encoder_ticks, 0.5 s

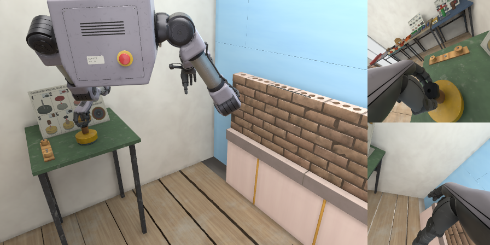R joints 4 31 126 -156 87 -162, 446 -250 1160, 4 -1 -100, 100 -2 4, 96, tips 15 -12 123, 26 105 124, 5 106 125, -16 106 122, -40 102 103. L joints 34 -1 44 -20 -110 147, 481 342 969, 0 0 -100, 84 -54 0, 41, tips 13 -19 124, 23 -75 125, 5 -75 125, -11 -40 59, -27 -38 53. Torso joints 679. Base. Camera -888 -205 1607, 90 -2 -44, -4 -100 -4
2093,2405,3483,273,3039,209,96,15,-12,123,26,105,124,5,106,125,-16,106,122,-40,102,103,2440,2038,2546,1815,799,3719,41,13,-19,124,23,-75,125,5,-75,125,-11,-40,59,-27,-38,53,679,0,0,2048

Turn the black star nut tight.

2093,2406,3483,274,3040,209,96,15,-12,123,26,105,124,5,106,125,-16,106,122,-40,102,103,2259,1997,2780,1588,1002,3235,26,20,-62,108,21,-52,119,5,-52,117,-12,-41,56,-27,-40,51,679,0,0,2048
